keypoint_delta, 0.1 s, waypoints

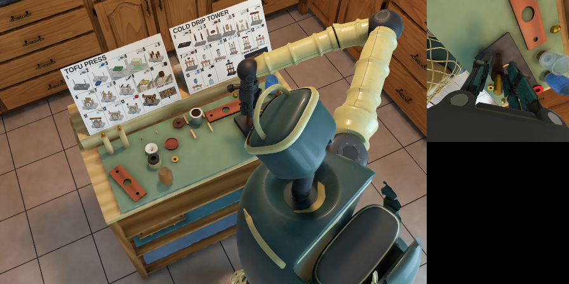R 62 1479 1133, 2 100 0, 40 -1 92, 33. Base. Camera 1627, -5 83 55, 100 6 0

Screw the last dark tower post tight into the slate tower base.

R500500500509499522490499478 B500500500
